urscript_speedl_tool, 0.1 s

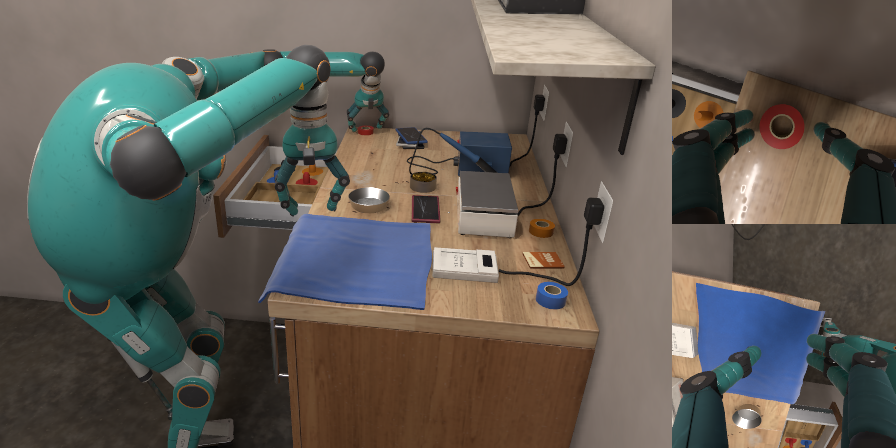R -47 439 892, 0 100 -1, -100 0 -7, 50, tips 0 -34 145, 12 33 146, -12 33 146. L 93 588 1766, -4 92 40, 100 0 9, 66, tips 0 42 145, 12 -41 146, -12 -41 146. Base. Camera 757, -1 47 88, 100 1 0

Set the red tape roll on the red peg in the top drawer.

speedl(in_tool([0.000, 0.000, 0.000, 0.00, 0.00, 0.00]), a=5) # right
rq_move(153) # right
set_thumb([0.000, 0.000, 0.000]) # right
set_index([0.000, 0.000, 0.000]) # right
set_middle([0.000, 0.000, 0.000]) # right
speedl(in_tool([0.003, -0.007, 0.004, 0.00, 0.00, 0.00]), a=5) # left
rq_move(123) # left
set_thumb([0.000, 0.000, 0.000]) # left
set_index([0.000, 0.000, 0.000]) # left
set_middle([0.000, 0.000, 0.000]) # left
set_base([0.000, 0.000, 0.00])
